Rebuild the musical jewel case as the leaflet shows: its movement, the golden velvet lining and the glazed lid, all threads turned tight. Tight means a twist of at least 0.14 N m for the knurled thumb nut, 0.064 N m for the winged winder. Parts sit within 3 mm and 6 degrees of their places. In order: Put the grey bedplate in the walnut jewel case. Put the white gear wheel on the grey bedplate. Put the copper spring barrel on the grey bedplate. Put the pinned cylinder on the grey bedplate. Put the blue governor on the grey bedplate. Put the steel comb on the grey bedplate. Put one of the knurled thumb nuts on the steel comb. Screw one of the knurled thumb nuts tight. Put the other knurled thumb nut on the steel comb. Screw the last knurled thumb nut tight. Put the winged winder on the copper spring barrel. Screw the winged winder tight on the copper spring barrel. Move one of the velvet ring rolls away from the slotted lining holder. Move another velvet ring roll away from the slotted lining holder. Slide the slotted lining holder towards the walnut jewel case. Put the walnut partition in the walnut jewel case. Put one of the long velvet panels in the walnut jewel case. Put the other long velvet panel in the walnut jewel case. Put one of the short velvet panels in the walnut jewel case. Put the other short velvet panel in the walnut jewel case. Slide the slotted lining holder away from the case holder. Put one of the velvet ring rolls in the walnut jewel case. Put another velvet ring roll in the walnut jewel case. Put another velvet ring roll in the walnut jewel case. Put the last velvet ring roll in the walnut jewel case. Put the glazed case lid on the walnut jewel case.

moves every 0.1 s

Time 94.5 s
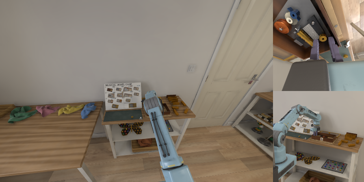C531 R537672435500600500483500401025e527590360

R494501500500441500500
R494500498500441500500
R495499498500441500500
R495499497500442499500
R496500495500442499500
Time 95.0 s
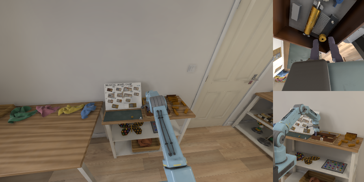C531 R534672433500600500580500440025e533587359

R496501494500442500500
R498500494500441500500
R500500494500441500500
R501500494500441500500
R503500494500442500500
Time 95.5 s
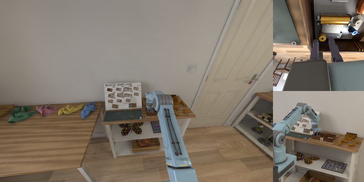C531 R534673430500600499590500544025e540583359

R503499495500442500500
R504500496500443500500
R505501497500444500500
R506500498500446500500
R506500499500446500500
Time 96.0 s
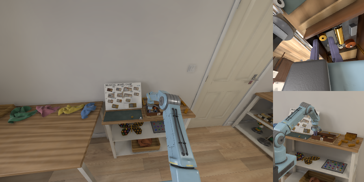C531 R536672429500600499516501599025e549582358

R506500501500446500500
R505500502500447500500
R505500503500448500500
R504500503500448500500
R504500503500451501500e518510502
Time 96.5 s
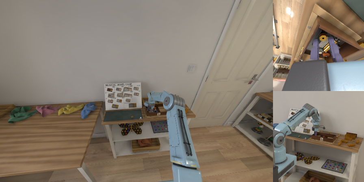C531 R539672430500600500420500560025e557584359

R503500504500457500500e516511502
R503503504500467500500
R500509502500483500500
R499511500
R498508500
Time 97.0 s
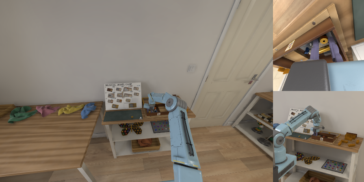C531 R539676431500600500403500525025e561589360

R497504500500500500475
hold
hold
hold
hold
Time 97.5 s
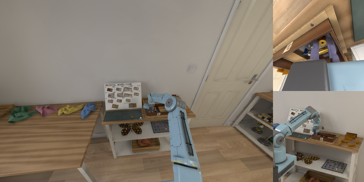C531 R539676431500600500403500525020e561590360

hold
hold
hold
R501500499500514500500
R500500498500528500500
R499500497500540500500e487491499
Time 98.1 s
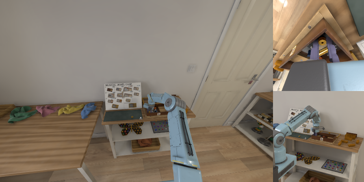C531 R538676430500600500414500550020e560589360

R498500497500548500500
R498500498500551500500
R497500498500553500500
R497500499500553500500
R497500500500553500500
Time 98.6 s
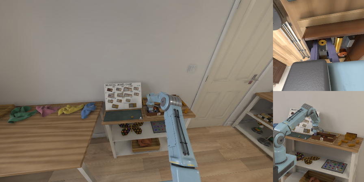C531 R537676429500600500492500600020e552585360

R496500501500554500500
R497500502500555500500
R497500503500556500500
R498500503499556500500
R498500504499557500500
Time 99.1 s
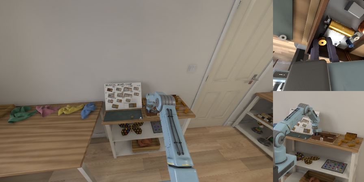C531 R535676430499600500575500566019e544584359

R499500504499557500500
R500500505500558500500
R501500505499559500500
R502500505499559500500
R503500504500559500500
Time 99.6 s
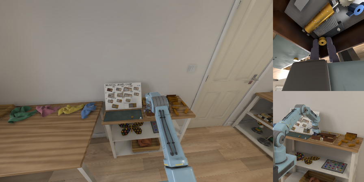C531 R534676432499600500593500464019e535587360

R504500504500558500500
R505500503499559500500
R506500502499559500500
R506500501499558500500
R506500500499558500500
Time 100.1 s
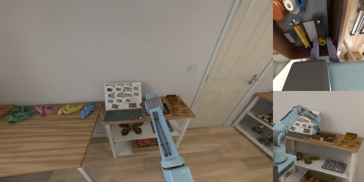C531 R536676434499600500500500400020e528590360

R506501499499559500500
R506501498499559500500
R505501497499559500500
R504501496499558500500
R503501495499558500500
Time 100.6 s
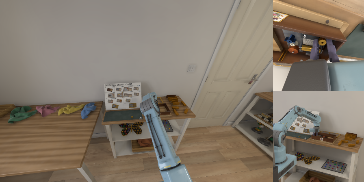C531 R539676433500600500411500454020e521593360

R502501495499559500500
R501501495499559500500
R500501495500556500500
R499501496500549500500
R499501497500537500500
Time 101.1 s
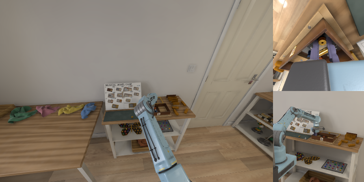C531 R539676431500600500414500550020e513597358

R500501498500521500500
hold
hold
R501501500500499500510
R501501500500499500505
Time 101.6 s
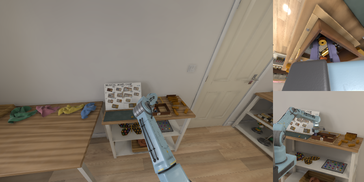C531 R539677430500600500420500560024e511598358

hold
hold
hold
R500495500500495500500
R502488500500488500500
R503488500500484500500
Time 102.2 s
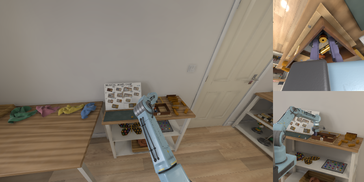C531 R539673430500600500413500550025e512596358

R502494501500484500500
R500499503500474500500
R500500504500457499500
R501500506500446499500
R499500506500442500500
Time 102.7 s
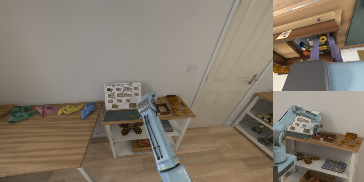C531 R539673432500600500400500492025e518593358

R499499506500441500500
R497499505500441500500
R495500505500441500500
R495500504500441500500
R495500502500441500500
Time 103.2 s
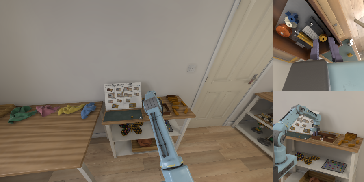C531 R537673435500600500473500404025e526590360

R494500500500442500500
R494500499500442500500
R494500498500442500500
R495500497500441500500
R495500496500442500500
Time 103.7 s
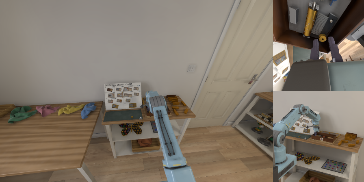C531 R534673434500600500573500432025e532587360

R496500495500441499500
R498500494500441499500
R499500494500442500500
R501500494500442500500
R502500494500442500500
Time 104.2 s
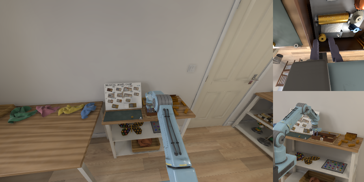C531 R534673430500600499594500534025e539583359

R503500495500442500500
R504500496500442500500
R505500496500444500500
R505499497500445500500
R505500499500445500500
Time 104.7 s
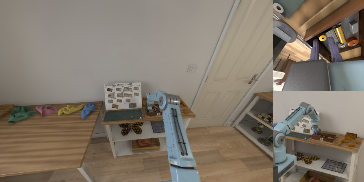C531 R536673429500600500516500599025e549582358

R505500500500446500500
R506500501500447500500
R506500502500447500500
R505501503500449500500
R504501503500449500500e517510502
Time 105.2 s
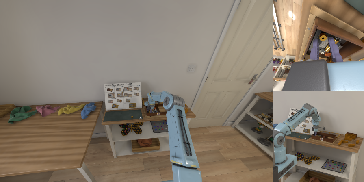C531 R539673430500600500426500567025e556584359

R503500504500454500500e516511502
R503500504500461500500
R501505503500475500500
R500511501500490500500
R499511500
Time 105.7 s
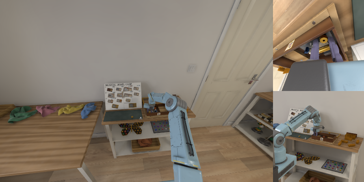C531 R540676431500600500403500525025e561589360

R497506500500500500475
hold
hold
hold
hold
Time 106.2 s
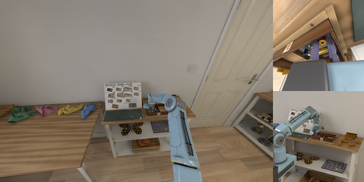C531 R539676431500600500403500525020e561590360

hold
R501500500
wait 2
R501500499500513500500
R500500498500527500500
R499501497500540501500e484490499
